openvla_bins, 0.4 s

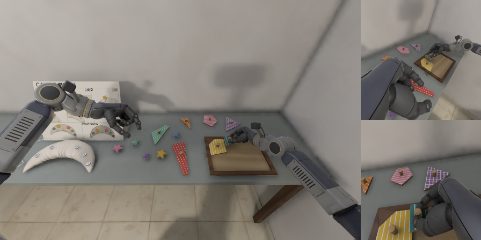R 246 91 723, -65 38 66, 35 -62 70, 5, tips 15 32 124, 16 60 126, 6 44 71, -10 41 63, -21 39 57. L -158 34 490, 62 78 7, -60 53 -60, 17, tips 15 -24 124, 15 -69 125, 6 -44 74, -10 -40 66, -22 -39 59. Base. Head 0 41. Camera 1359, 0 -75 -66

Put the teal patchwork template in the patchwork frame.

133 136 129 130 132 129 3 128 128 128 128 128 128 128 128 128 128 128 128 128 128 128 128 128 128 128 128 128 44 128 128 128 128 128 128 128 128 128 128 128 128 128 128 128 128 128 128 128 128
